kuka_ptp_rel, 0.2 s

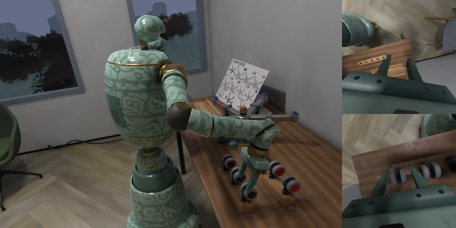R joints 109 130 -117 99 117 -113 35, 63 -620 126, -30 15 -94, 44 90 1, 63. L joints 90 76 -70 103 135 -126 16, 444 436 303, 1 0 -100, 82 57 1, 42. Torso joints 300. Base. Camera -489 -1058 737, 49 77 -41, 81 -58 -13

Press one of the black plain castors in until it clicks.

R: PTP_REL {A1 1.04, A2 -0.75, A3 -1.98, A4 -1.53, A5 -1.11, A6 1.02, A7 -0.78}
L: PTP_REL {A1 0.03, A2 -0.04, A3 -0.01, A4 0.02, A5 0.03, A6 -0.05, A7 0.09}
